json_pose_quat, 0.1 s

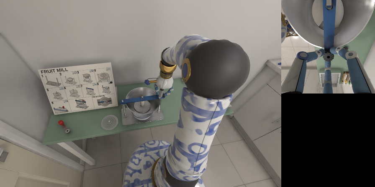R 434 -64 1002, 0 1 -100, 86 -51 0, 22, tips 0 -17 145, 18 4 146, -19 10 145. Base. Head -11 50. Camera 15 138 1548, 63 -12 -77, -19 -98 0
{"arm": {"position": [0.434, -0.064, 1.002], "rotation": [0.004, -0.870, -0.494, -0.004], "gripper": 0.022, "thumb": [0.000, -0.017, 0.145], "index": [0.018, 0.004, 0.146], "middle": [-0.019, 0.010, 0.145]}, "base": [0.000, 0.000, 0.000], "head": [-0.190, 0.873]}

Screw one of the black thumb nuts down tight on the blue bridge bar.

{"arm": {"position": [0.436, -0.066, 1.003], "rotation": [0.006, -0.961, -0.277, -0.008], "gripper": 0.007, "thumb": [0.000, 0.002, 0.135], "index": [-0.013, 0.000, 0.129], "middle": [0.006, -0.005, 0.129]}, "base": [0.000, 0.000, -0.001]}
